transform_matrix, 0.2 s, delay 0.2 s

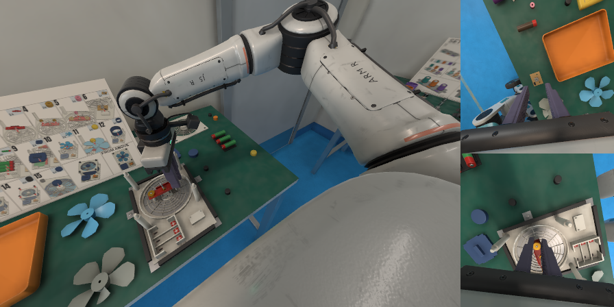R 447 -55 56, 0 0 -100, -89 45 1, 18. L 316 326 136, 0 0 -100, 98 -22 0, 39. Base. Head -34 46. Camera 137 -45 445, 58 -39 -72, -55 -83 0
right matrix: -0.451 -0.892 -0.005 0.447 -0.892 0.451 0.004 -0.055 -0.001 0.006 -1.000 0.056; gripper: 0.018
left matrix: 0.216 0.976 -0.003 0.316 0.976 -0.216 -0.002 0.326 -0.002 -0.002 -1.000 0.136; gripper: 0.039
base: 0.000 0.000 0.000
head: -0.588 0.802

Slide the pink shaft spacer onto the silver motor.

right matrix: -0.485 -0.875 -0.004 0.447 -0.875 0.485 0.004 -0.055 -0.002 0.006 -1.000 0.056; gripper: 0.028
left matrix: 0.216 0.976 -0.004 0.316 0.976 -0.216 -0.002 0.326 -0.003 -0.003 -1.000 0.137
